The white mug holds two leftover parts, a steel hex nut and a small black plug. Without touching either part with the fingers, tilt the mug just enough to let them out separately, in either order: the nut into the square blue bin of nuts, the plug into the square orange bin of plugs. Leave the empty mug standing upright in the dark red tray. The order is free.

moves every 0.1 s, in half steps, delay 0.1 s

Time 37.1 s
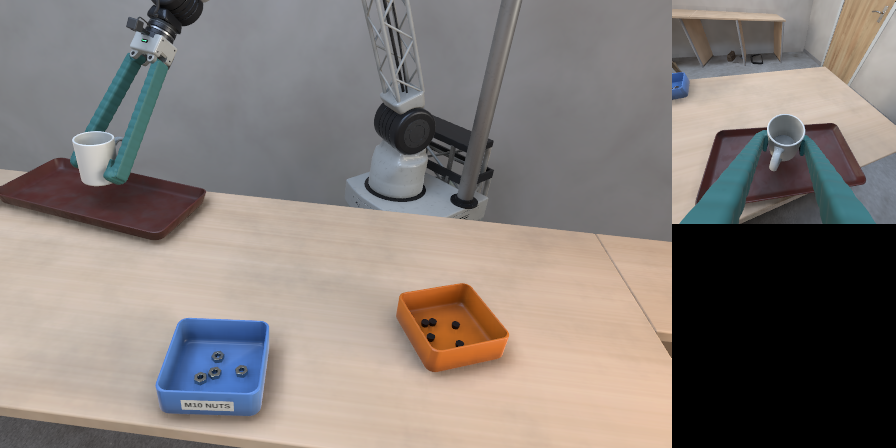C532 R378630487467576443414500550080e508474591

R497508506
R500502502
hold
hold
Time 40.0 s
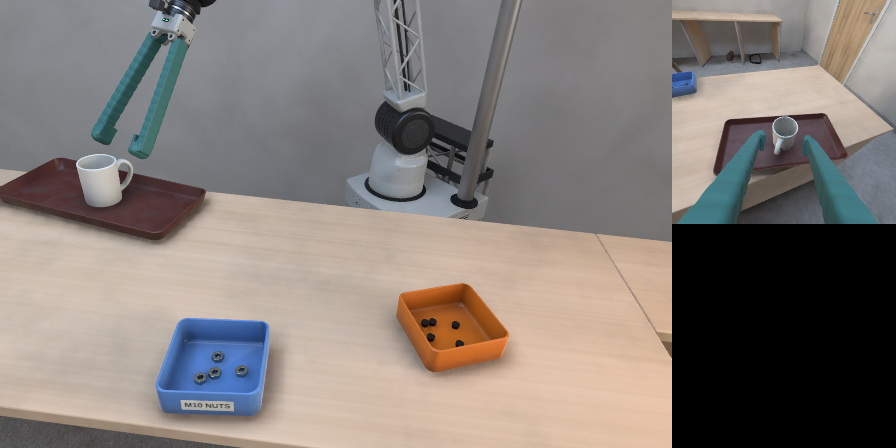C532 R386619505466576444414500551097e521469601

R510462518
R505476511
R503492505
R502498500
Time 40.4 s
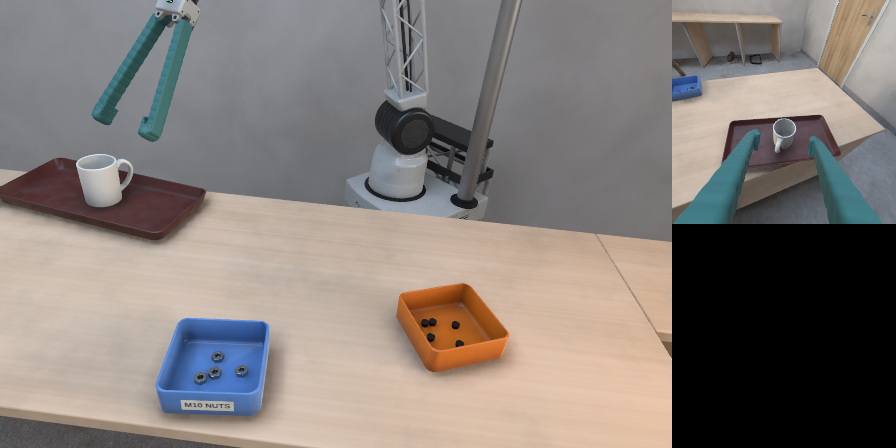C532 R388612508467576444414500551129e528468604

hold
hold
hold
hold
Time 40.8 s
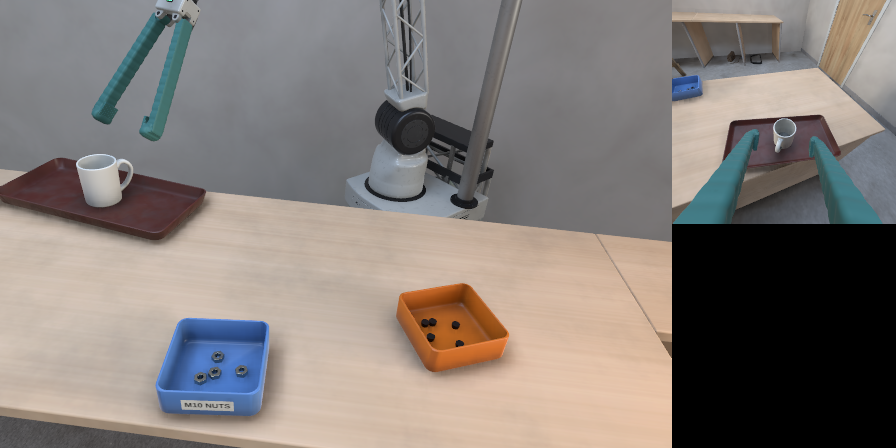C532 R388612508467576444414500551130e529467604

hold
hold
hold
hold
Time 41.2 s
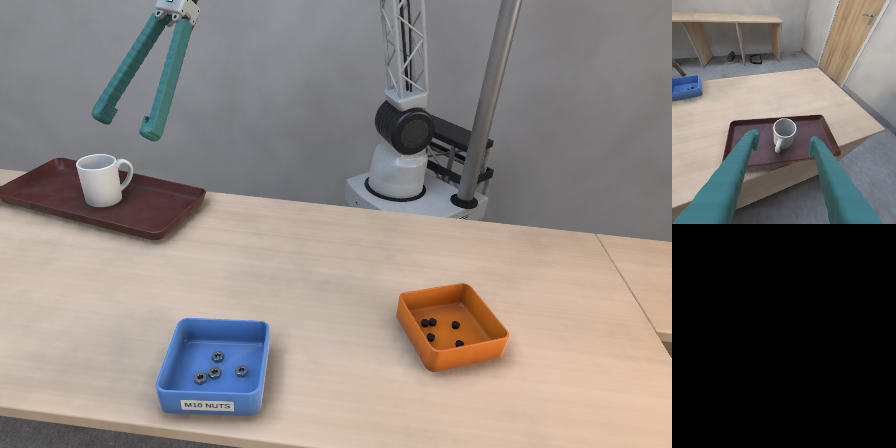C532 R388612508467576444414500551130e529467604

done
